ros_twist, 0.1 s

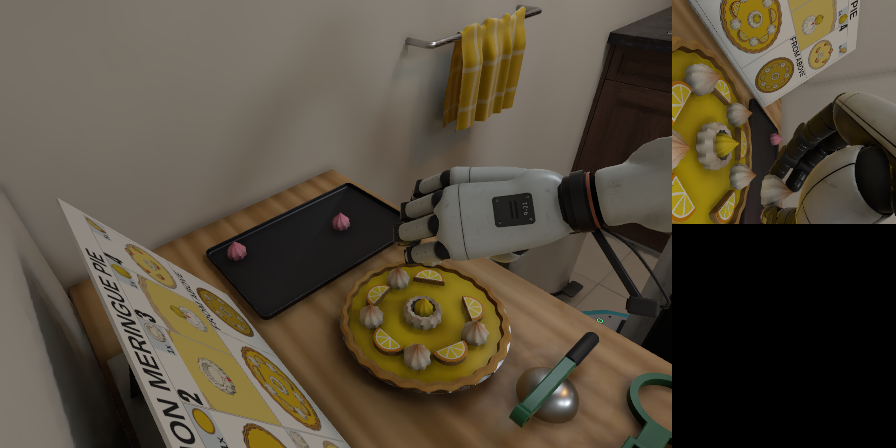R 575 -355 970, -27 -64 -72, 80 -56 19, 27, tips 19 43 176, 30 92 178, 6 90 178, -18 86 173, -40 88 155. Camera 991 -121 1370, -56 -57 -60, -68 73 -6

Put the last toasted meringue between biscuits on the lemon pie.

twist: {linear: {x: -0.056, y: 0.103, z: -0.055}, angular: {x: 0.04, y: -0.02, z: -0.39}}
gripper: {position: 0.012}
thumb: {thumb_x: 0.000, thumb_y: 0.000, thumb_z: 0.000}
index: {index_x: 0.000, index_y: 0.000, index_z: 0.000}
middle: {middle_x: 0.000, middle_y: 0.000, middle_z: 0.000}
ring: {ring_x: 0.000, ring_y: 0.000, ring_z: 0.000}
little: {little_x: 0.000, little_y: 0.000, little_z: 0.000}
